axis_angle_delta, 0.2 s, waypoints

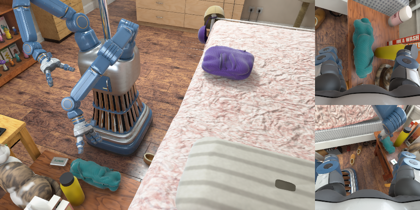R 413 -53 383, 21 85 -48, 96 -27 -5, 115, tips 0 -72 116, 15 70 117, -15 70 117. L 652 233 196, 41 55 -73, 87 1 50, 115, tips 0 72 116, 15 -71 117, -15 -71 117. Camera 1193 790 1084, -70 -26 -67, -34 94 0

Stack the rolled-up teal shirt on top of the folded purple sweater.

right position: 0.0 0.0 -2.0
left position: 0.0 0.0 -2.0
